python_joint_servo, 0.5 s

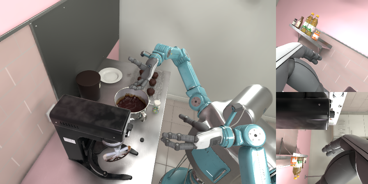R joints 41 112 5 113 -47 35 31, 441 -352 607, 92 12 38, 21 67 -71, 96, tips 15 -12 123, 21 106 124, 4 106 125. L joints 115 14 -51 111 44 -91 134, 435 -57 617, 45 -86 -23, -89 -42 -16, 96, tips 15 12 123, 21 -106 124, 4 -106 125. Torso joints 341. Camera 715 150 1076, -37 -60 -71, -89 46 8
right.servo_j([0.719, 1.949, 0.085, 1.976, -0.821, 0.618, 0.549])
right.gripper.move(0.096)
right.move_thumb(0.015, -0.012, 0.123)
right.move_index(0.021, 0.106, 0.124)
right.move_middle(0.004, 0.106, 0.125)
left.servo_j([2.015, 0.248, -0.893, 1.937, 0.761, -1.589, 2.347])
left.gripper.move(0.096)
left.move_thumb(0.015, 0.012, 0.123)
left.move_index(0.021, -0.106, 0.124)
left.move_middle(0.004, -0.106, 0.125)
torso.move(0.341)

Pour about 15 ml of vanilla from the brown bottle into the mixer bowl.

right.servo_j([1.012, 1.787, -0.357, 1.923, -0.301, -0.077, 1.089])
left.servo_j([2.017, 0.248, -0.891, 1.936, 0.762, -1.590, 2.346])
